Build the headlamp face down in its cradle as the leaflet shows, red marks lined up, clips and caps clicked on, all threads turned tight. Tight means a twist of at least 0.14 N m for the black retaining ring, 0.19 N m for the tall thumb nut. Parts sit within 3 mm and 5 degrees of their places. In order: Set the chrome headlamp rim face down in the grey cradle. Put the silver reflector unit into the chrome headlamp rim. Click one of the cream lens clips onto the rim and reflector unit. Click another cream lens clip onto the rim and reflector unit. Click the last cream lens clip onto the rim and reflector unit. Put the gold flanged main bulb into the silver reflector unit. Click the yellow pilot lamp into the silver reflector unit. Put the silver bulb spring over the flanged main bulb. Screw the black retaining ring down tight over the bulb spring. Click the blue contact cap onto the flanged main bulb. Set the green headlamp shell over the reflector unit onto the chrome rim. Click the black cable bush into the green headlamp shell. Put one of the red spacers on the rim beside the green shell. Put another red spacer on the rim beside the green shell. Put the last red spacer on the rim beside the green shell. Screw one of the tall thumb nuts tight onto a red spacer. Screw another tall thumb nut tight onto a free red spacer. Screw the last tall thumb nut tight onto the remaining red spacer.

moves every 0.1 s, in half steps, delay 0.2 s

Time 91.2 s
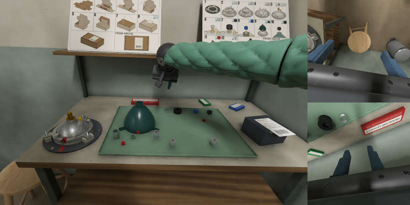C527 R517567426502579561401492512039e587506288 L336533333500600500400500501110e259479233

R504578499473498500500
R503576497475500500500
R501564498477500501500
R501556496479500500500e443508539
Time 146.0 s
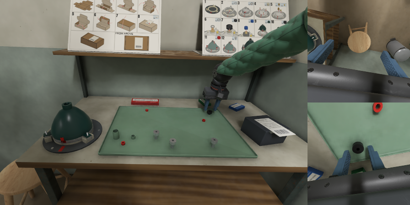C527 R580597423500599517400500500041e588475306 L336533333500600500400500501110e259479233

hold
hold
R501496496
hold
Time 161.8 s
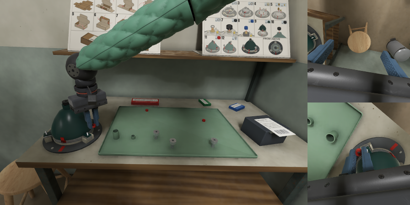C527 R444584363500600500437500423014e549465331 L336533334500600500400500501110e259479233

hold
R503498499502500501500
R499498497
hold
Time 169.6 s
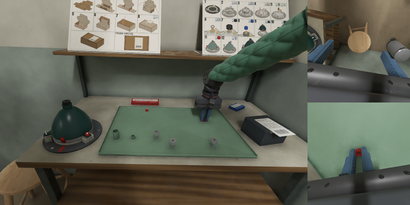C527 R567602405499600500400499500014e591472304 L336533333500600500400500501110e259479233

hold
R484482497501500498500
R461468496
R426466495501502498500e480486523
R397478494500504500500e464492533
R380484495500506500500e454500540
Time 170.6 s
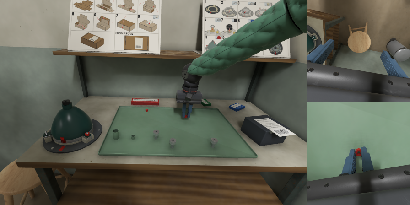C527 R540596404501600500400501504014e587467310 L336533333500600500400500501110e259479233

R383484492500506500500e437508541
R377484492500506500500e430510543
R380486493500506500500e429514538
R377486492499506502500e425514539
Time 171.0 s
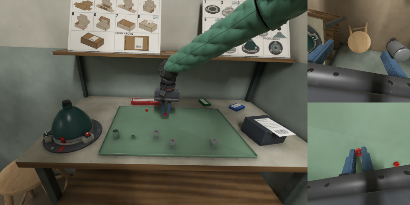C527 R514593402500600500400500508014e577466317 L336533333500600500400500501110e259479233

R378486492500506500500e421512538
R380484493502506501500e419514537
R379484491502506501500e415514536
R381484491500506500500e409514534
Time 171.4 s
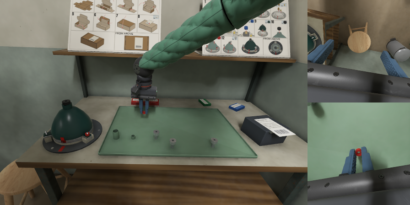C527 R488591401501600500401501513014e564467325 L336533333500600500400500501110e259479233

R378484492500506500500e404518532
R380484493500506500500e403518528
R380486493501506503500e402518525
R380484493501506503500e396518523
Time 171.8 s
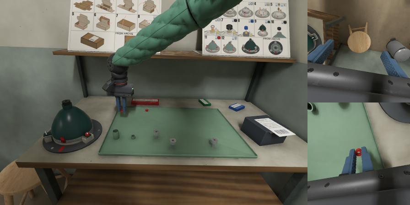C527 R462588399501600500401501517014e548468331 L336533333500600500400500501110e259479233

R378484492500508500500e391520518
R383484492500506500500e390520515
R387488491502506501500e391520511
R422506494
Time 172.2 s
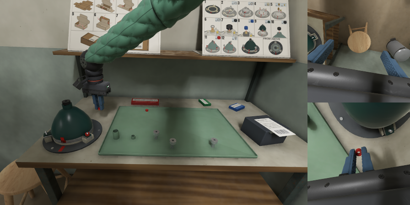C527 R437586398500600500402500522014e530469336 L336533333500600500400500501110e259479233

R458524495
R487522496
hold
R503496499500500500500
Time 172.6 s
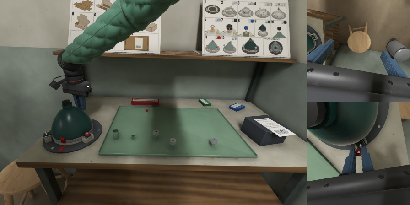C527 R419588397501600500403500525014e515473337 L336533333500600500400500501110e259479233

hold
R501498498
R502510501500502500500
R501520503497502501500
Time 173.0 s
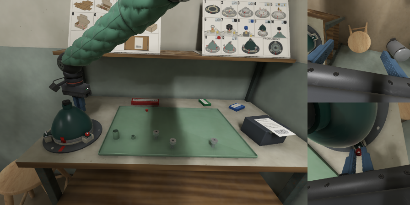C527 R419589397500600500403500525014e514474336 L336533333500600500400500501110e259479233

R502522501
R503518499
R503516497
R503516497
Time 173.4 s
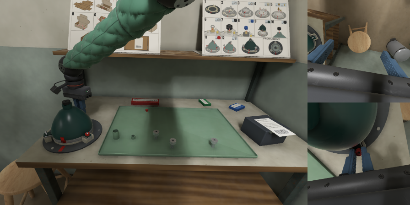C527 R418593398500600499403500526014e512477335 L336533333500600500400500501110e259479233

hold
hold
hold
R501500498500500500510
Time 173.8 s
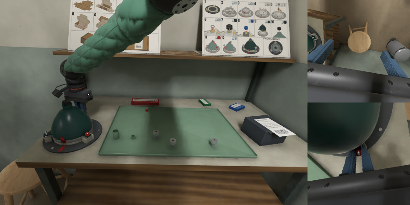C527 R419596398500600499403500526014e511479335 L336533333500600500400500501110e259479233

R501500498500500500509
hold
hold
hold
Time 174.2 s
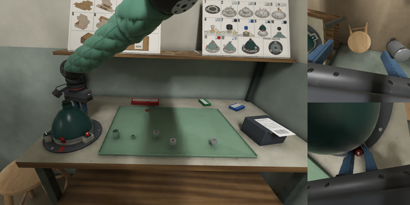C527 R418596398500600499403500526023e511479335 L336533333500600500400500501110e259480233

hold
R503482497502500501500
R505462497e496482507
R520434504504498499500e513460513
R538418512507496498500
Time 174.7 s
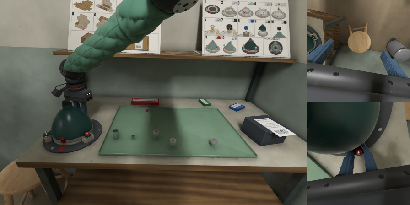C527 R419594398500600500403500526023e512479335 L336533333500600500400500501110e259479233

R569436522511494497500
R597464531515492499505e561472499
R614482539520490498500e567478494
R615488541520488498500e566484490
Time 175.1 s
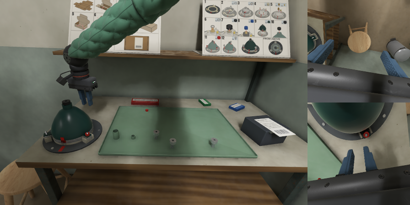C527 R428581401501600506403500522023e522468337 L336533333500600500400500501110e259479233

R612492538520488498500e560490490
R611492540520490496500e559490485
R610492537520490496500e558494483
R612492538520490498500e556496482
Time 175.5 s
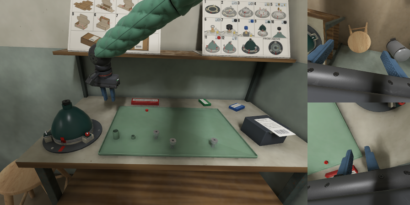C527 R452579411501598521401498514028e539461335 L336533333500600500400500501110e259479233

R614492539520490498500e557496479
R612496538520488498500e551502479
R605512534514490496500e535512482
R591528531507492498500e517526487
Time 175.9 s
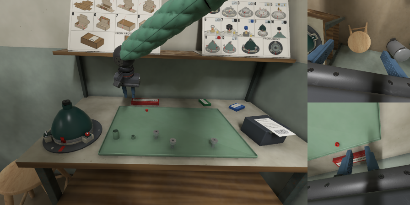C527 R475578419501594535400499506028e555458331 L336533333500600500400500501110e259479233

R564550523498494499500e491540495
R544562514492496499500e470550503
R522564505490498499500e458554506
R510550501489500501500e456550507
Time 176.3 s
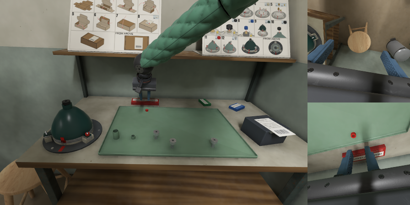C527 R492586426500593537400500500028e562461327 L336533333500600500400500501110e259479233

R503528497494500500500
hold
R502496494500500500500
R501496496
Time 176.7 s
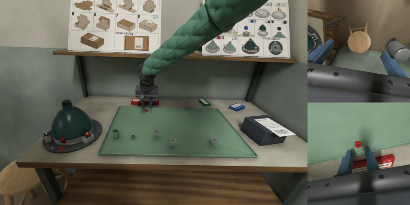C527 R494596427500595531400500500028e557468328 L336533334500600500400500501110e259479233

hold
R501500498
R500508500494500500500
R500518500489498501500
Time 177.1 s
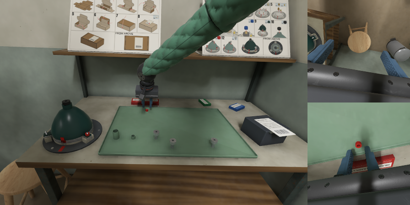C527 R494596426500595531400500500028e557468328 L336533333500600500400500501110e259479233

R501526498489500501500
R501526496494500500500
R501514498
hold
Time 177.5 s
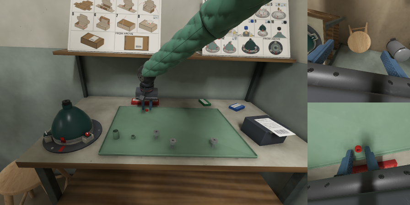C527 R494601427500597525400500500028e554472328 L336533333500600500400500501110e259479233

R501496496500500500500
R501496496500500500472
hold
hold
hold
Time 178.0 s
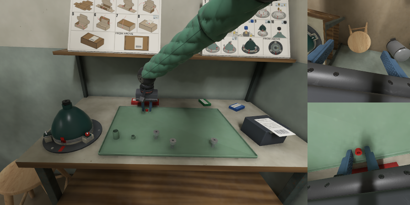C527 R494602427500597524400500499028e553474328 L336533333500600500400500501110e259479233

hold
hold
R503468497511500499500
R498440493521502499500e519458506
R472426476517508499500
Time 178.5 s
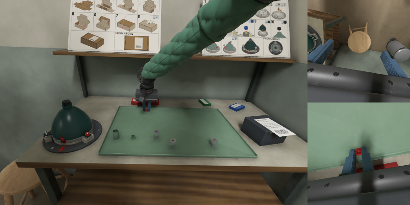C527 R494602427500597524400500499014e552474328 L336533333500600500400500501110e259479233

R439428455508514501500
R416438441501520503500e481476515
R405450436497522503500e464482520
R400456432495524503500e453492523
